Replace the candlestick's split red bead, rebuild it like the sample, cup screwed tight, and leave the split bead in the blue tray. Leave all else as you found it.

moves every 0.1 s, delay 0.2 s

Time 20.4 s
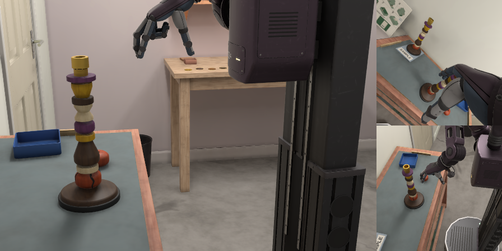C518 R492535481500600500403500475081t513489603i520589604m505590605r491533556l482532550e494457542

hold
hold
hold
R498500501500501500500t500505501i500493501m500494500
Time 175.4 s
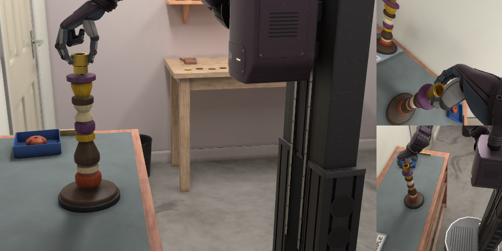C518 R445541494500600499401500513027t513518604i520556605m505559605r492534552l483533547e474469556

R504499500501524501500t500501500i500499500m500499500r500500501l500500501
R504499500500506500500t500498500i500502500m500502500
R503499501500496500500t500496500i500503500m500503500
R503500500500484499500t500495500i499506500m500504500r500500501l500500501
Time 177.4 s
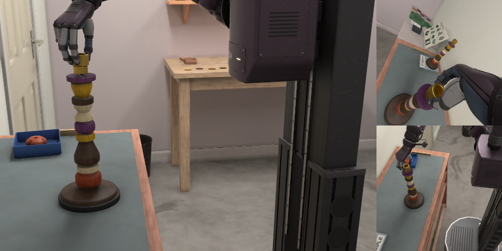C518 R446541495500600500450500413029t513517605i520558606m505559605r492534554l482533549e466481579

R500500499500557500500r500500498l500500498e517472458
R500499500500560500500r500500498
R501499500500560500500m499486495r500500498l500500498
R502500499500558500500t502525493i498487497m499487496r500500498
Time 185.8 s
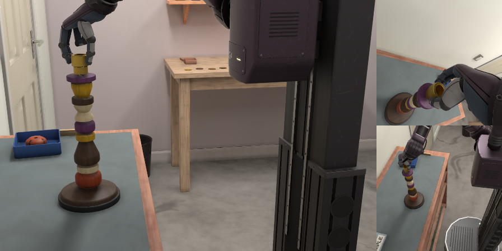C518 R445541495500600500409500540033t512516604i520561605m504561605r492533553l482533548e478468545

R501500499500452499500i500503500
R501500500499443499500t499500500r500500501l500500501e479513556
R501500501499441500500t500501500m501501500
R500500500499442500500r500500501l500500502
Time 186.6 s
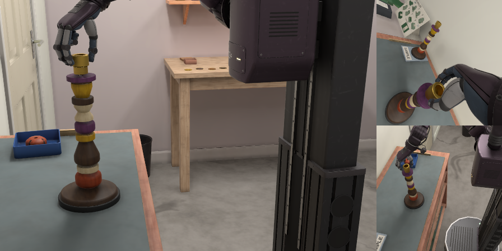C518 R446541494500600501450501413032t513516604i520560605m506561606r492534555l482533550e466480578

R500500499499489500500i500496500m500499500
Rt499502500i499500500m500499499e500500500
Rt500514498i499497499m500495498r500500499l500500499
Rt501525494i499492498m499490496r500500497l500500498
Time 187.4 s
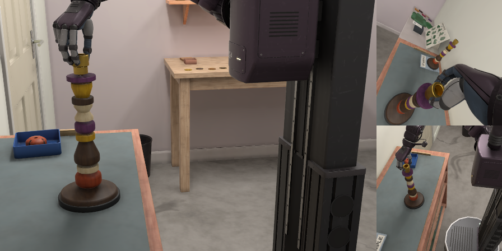C518 R445541495500600500455500411028t513518604i520559605m505559605r492534552l482533548e465482580

R501500499500556500500t503527491r500500498l500500498
R501500499500559500500r500500498l500500498
R501500499501560500500
R502500499501559500500t505527491r500500498l500500498e516489445
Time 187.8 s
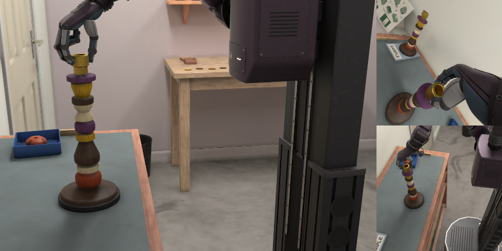C518 R445541495501600500403500477028t512517604i520558605m506559605r492534550l482534545e471471565

R502500499501558500500t504523493i498489497m499488496e521491444
R502500499501539501500t502510498i499496499m500495498r500500499l500500499
R502500498t499499500i500501500m500501500r500500501l500500501
R502500499500501500500t500497500i500502500m501502500
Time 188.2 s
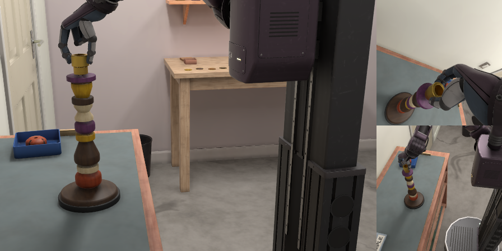C518 R445541495499600500409499541030t512517604i520559605m505560605r492534548l482534544e478468546

R502500499500494499500t500495500i500504500m500504500
R501500499500477499500t501496500i500505500m500505500r500500503l500500501
R501500499500457499500t501498500i500505500r500500503l500499503
R501500500499445499500i500502500m500502500r500500503e480510554
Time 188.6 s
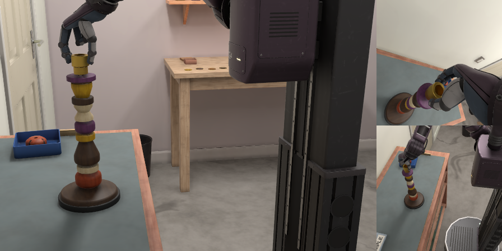C518 R445541494500600500404500529038t512513604i520563605m505564605r492534550l482534545e477467548

R501500501499441500500t500501500r499500503l500500503
R501500500499441500500l500500502
R501500499500442500500
R501500498500446500500r500500502l500500501
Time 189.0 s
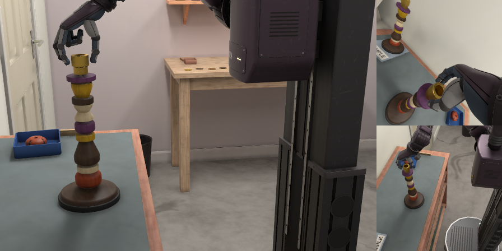C518 R446541495500600500413500451040t513513604i520565605m505566605r492534554l482533549e469473569

R501500498499452500500t500504500i500497500m500496500
R500499499499467500500t500505500i500496500m500495500
R500499499499484500500t500505500i500496500m500495500
Rt500499500i500496500m500495500
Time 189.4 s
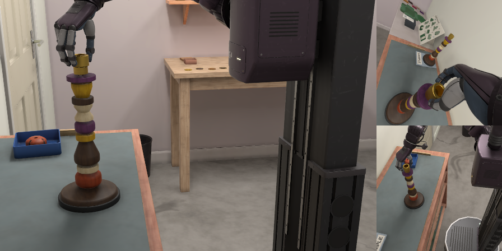C518 R446541495500600500460500408035t513515605i520563605m505563605r492534556l482533550e464485581

R502500498500503500500i500496500m500495500
R501500499501518500500i500496500m500495500
R501501500501535500500i500496501m500500499e514470483
R502500500500547500500t500505500i500499500m500497499
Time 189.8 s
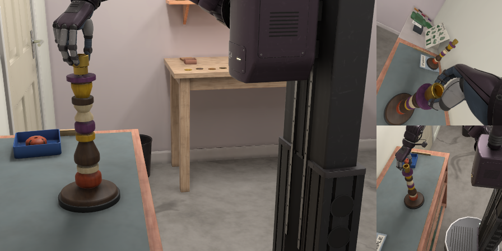C518 R445541494500600500450500414032t512513605i520558605m505558606r492534556l482533550e464484580

R502499500500555500500t501516497i499494498m500492497r500500498l501500499
R501499500500558500500t502525493i498489496m499487495l501500498e516475454
R501499500500558500500t503526492i498487496m499485494r500500497
R502499499501557501500t502526492i498486496m499484494l501500498
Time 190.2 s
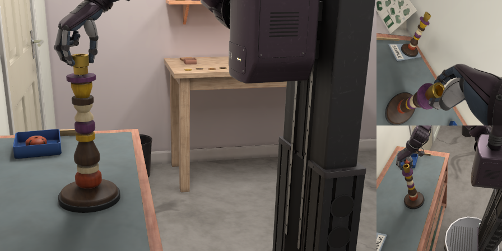C518 R445541495501600500407501463029t513517604i520558605m506559605r492534554l482533549e471471566

R502499500501556501500r500500498l501500498e517493447
R502499500500544501500t501515497i499492498m500491497r500500499l500500499e516495458
R503499499500523500500t500501500i499500500m500499500r500500501l500500501e512496477
R503499500500504500500t501498500i500502500m500502500
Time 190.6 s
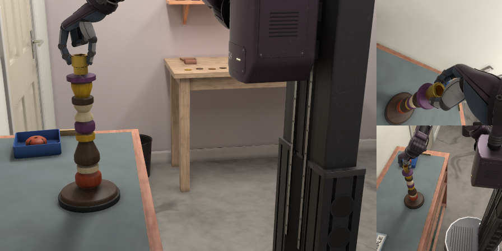C518 R445541495500600500409500541029t512517604i521558605m505559606r492534552l482533546e477468547

R502499500500496500500t501496500i500504500m500503500l500500501
R502499499500484500500t501496500i500504500m500503500
R501500499500464499500t500497500
R501500500499448499500t500499500i500501500e480509551
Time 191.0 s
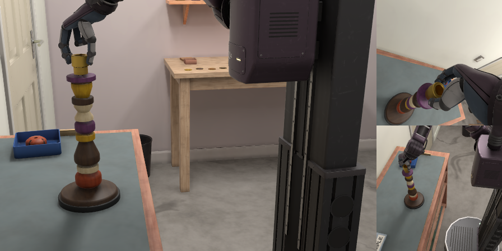C518 R446541494500600500404500528037t513513604i521562605m505563606r492534553l482533548e478467547

R501500501499443500500i500502500m500502500e475519559
R500500501499442500500t500501500m500502499r500500501l500500501
R500500499500441500500
R501500498499443500500t500506500i499495500m500494500r500500502l500500502
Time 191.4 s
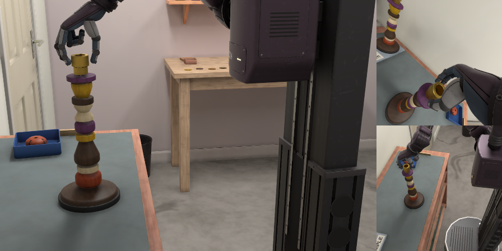C518 R446541495500600500409501459039t513513604i521564605m505565606r492534554l482533548e470473568

R501499498499447500500m500495500
R501499498499459500500i499495500m500495500
R500499498499478500500t499499500i500495500m500497500e494515509
R500500498499493500500t499505499i500498499m500498499
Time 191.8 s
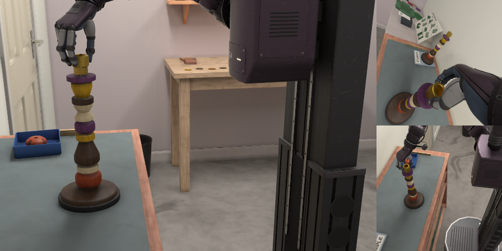C518 R446541495500600500459500409032t514516605i520560605m505561605r492534556l482533550e463485581

Rt500516496i499494498m500493497r500500498l501500499
Rt501522495i499493498m500492497l501500498
R501500499500509500500t501522494i499492498r500500497
R501500499501528499500t501522494i499491498m500492497l501500498
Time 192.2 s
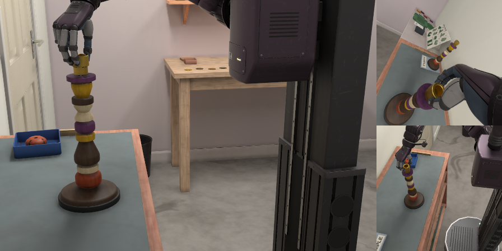C518 R446541495500600500465500406029t514517604i520559605m505558605r492534554l482533549e463486582

R501500499501544500500t501524493i499490498m500490497r500500498l500500498
R501500499501553500500r500500498l500500498
R501500499500557500500t502525492i499489497m500489496r500500498l500500498e516472458
R500500499500559500500t503526492i498488497m500488496r500500498
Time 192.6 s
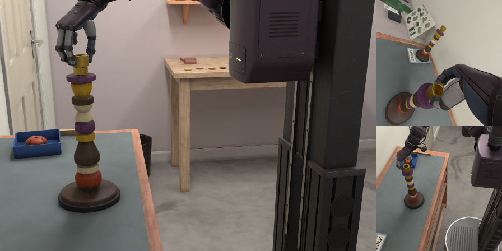C518 R446541495501600500417501445029t512518604i520559605m505559605r492533551l482533546e468476574

R501500499501560500500r500500498l500501498
R501500499501559500500r500500498e517489445
R502500499501553500500t502519495i499492498m499491497l500500499e521490447
R502500499501533501500t501506499i500498499m500497499r500500501l500499501
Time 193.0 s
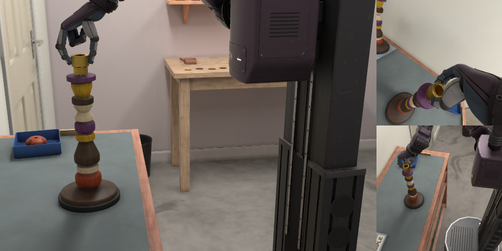C518 R445541495501600500401501514028t513518604i520558605m506559605r492533549l482534544e475469553

R502500499500511500500t500499500i500501500m500501500
R501500500500498499500t501496500i500503500m501503500
R501500500500490499500t501495500i500504500m500504500
R501500499500471500500
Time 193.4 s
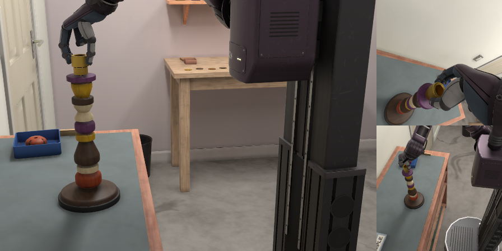C518 R445541495500600500408500540033t512515604i520560605m505561605r492533550l482533545e478467545

R502500499500453500500i500503500r500500501l500500501e485504544
R502499500500444499500t500499500r500500502
R500500501499443499500t500501500l500500501
R500500500499441499500r500500502l500500501
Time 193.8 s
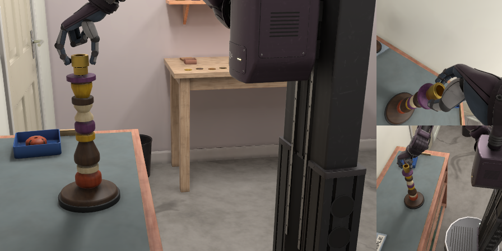C518 R446541494500600501401500485039t513512604i520564605m505564605r492533551l482533546e473469560

R501500499499442500500r500500502l500500501
R501499498499448500500l500500501
R501499498499457500500t500505500i500495500m500495500r500501503l501500503
R501500498499473500500
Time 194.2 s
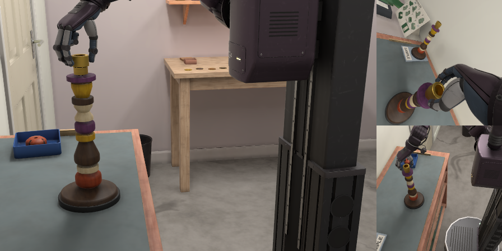C518 R446541495500600501442501418039t513513604i520564605m505564605r492533553l482533547e466480578

R501500499500487500500t500505500m500495500
R501500499500498500500t500499500i500496500m500495500l500500501
R501500498500507500500t499501500i499500500m500499500
R501500499500524500500t500512498i499495499m500495498r500500498l500500499e511477489
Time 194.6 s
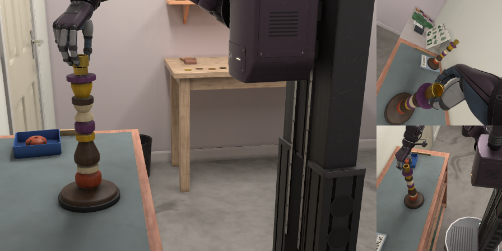C518 R445541495500600500464500407032t513515605i520560605m505560605r492534556l482533550e463486581

R501500500501539500500t501523495i499492498m500492497l500500498
R502500499501550500500t503528492i499488497m499489496r500500497
R502500498500555500500i498487497m499488496l501500498
R501500498500558501500t505527491i498485496m499486495r500500498l501500498
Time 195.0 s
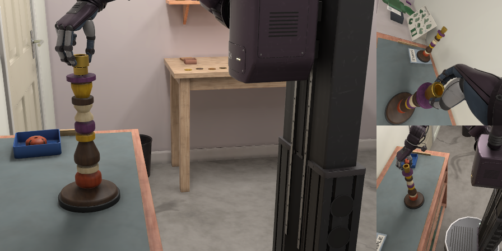C518 R445542495501600500419501442028t511518604i521559605m505559605r492534553l482533548e468475574

R501500499500558501500i498486496r500500498
R501500499501558500500r500500498l500500498
R501500498501555500500t505525493i498487497m500488496e518493448
R502500498501539500500t502511498i499494499m500495499
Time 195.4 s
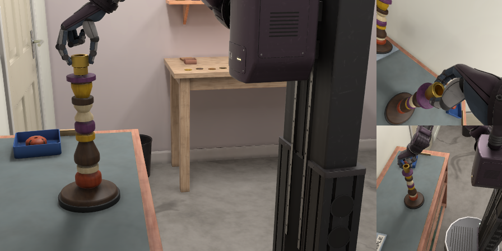C518 R445542495500600500402500519028t512518604i520558605m504558605r492534551l483533546e474469555

R502499498t499500500i500501500m500501500r500500501l500500501
R501500499500501499500t500497500i500502500m500502500
R501500499500495499500t501495500i500504500m500504500
R501500499500479500500i500505500m500505500r500500502l500500501e498496516
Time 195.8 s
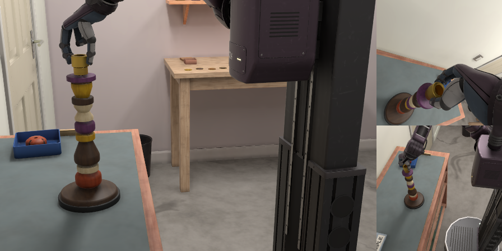C518 R445541495500600500409500541032t510516605i520560605m504560606r492534552l482533546e478468546

R501500499500459500500t501498500l500500501
R502500500499446499500t501500500m501502500l500500501e480510553
R501500501499442499500r499500502l500500501
R500500501499441500500l500500501
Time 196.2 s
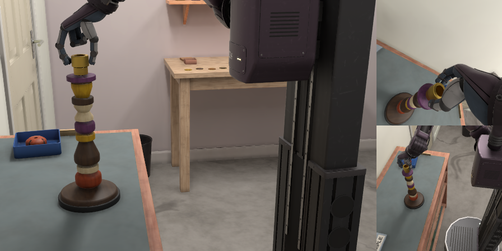C518 R446541494501600500401501483039t512513604i520565606m505565606r492534553l482533547e474468558

R501500499500441500500t501503500i499497500m500497500l500500502
R502500498500444500500t500505500i499494500m500494500r500500501l500500502
R501499498499448500500t500505500
R500499498498464500500t500505500i500494500m500494500
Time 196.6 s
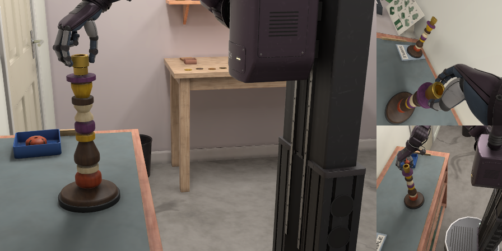C518 R446542495500600501437501422035t513515605i520562606m505562606r491534555l482533549e466479577

R499499499499483500500t500499500i500494500m500499500
Rt499503499i500498499m500498499
R501500499t499515497i499494498m500494497r500500498l500500499
Rt501526493i499490497m500489496l501500498
